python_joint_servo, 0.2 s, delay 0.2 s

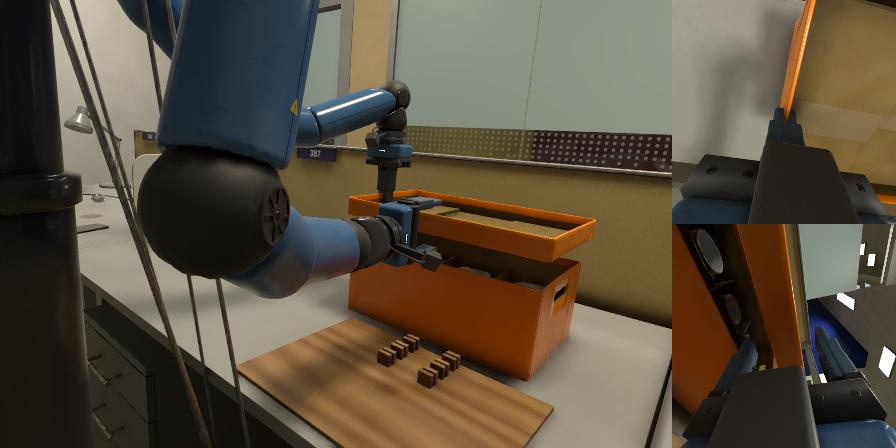R joints -23 -28 106 65 27 -152, 458 -153 231, 100 -1 0, 0 -1 100, 75. L joints -18 35 75 0 -110 17, 603 49 242, 0 0 -100, -1 -100 0, 3. Torso joints 756. Base. Camera -203 -524 387, 73 65 -21, 68 -74 5
right.servo_j([-0.406, -0.482, 1.846, 1.131, 0.468, -2.648])
right.gripper.move(0.075)
left.servo_j([-0.310, 0.609, 1.307, -0.004, -1.918, 0.299])
left.gripper.move(0.003)
torso.move(0.756)
base.move(0.000, 0.000, 0.000)

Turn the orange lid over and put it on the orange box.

right.servo_j([-0.389, -0.467, 1.838, 1.129, 0.448, -2.646])
right.gripper.move(0.035)
left.servo_j([-0.307, 0.608, 1.309, 0.005, -1.918, 0.299])
left.gripper.move(0.000)
